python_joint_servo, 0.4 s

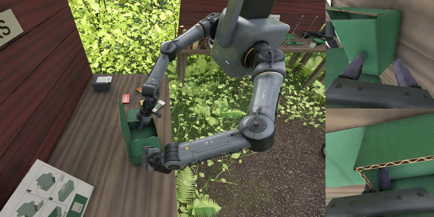R joints 72 -9 -109 47 -55 -20 145, 594 61 19, 36 1 -93, -1 100 0, 7. L joints 72 55 -99 70 -35 30 107, 596 316 96, 26 -62 -74, 20 78 -59, 72. Torso joints 448. Base. Camera 626 721 855, -19 -67 -72, -97 25 2
right.servo_j([1.264, -0.155, -1.894, 0.821, -0.960, -0.345, 2.533])
right.gripper.move(0.007)
left.servo_j([1.263, 0.952, -1.728, 1.230, -0.612, 0.524, 1.875])
left.gripper.move(0.072)
torso.move(0.448)
base.move(0.000, 0.000, 0.000)

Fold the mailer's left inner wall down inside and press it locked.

right.servo_j([1.246, -0.150, -1.906, 0.826, -0.941, -0.350, 2.529])
right.gripper.move(0.000)
left.servo_j([1.242, 0.924, -1.712, 1.288, -0.599, 0.389, 1.908])
left.gripper.move(0.057)
torso.move(0.447)
